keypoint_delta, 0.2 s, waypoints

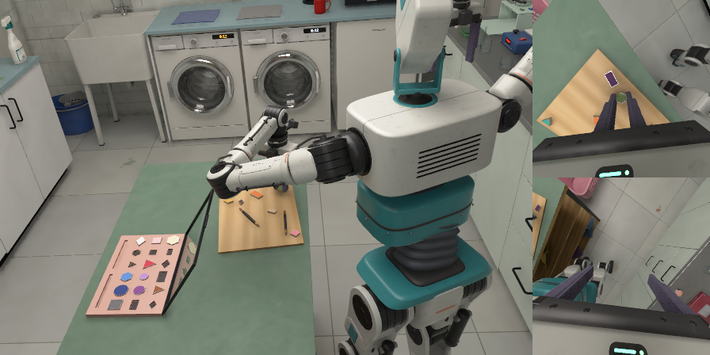R 505 571 1421, 0 100 0, 93 0 37, 128. L -28 933 1357, 0 100 0, 84 0 -54, 22. Base. Camera 963, -5 55 83, 100 8 0

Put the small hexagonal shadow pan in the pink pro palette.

R500500500 L480486490480500512518500488 B500500500
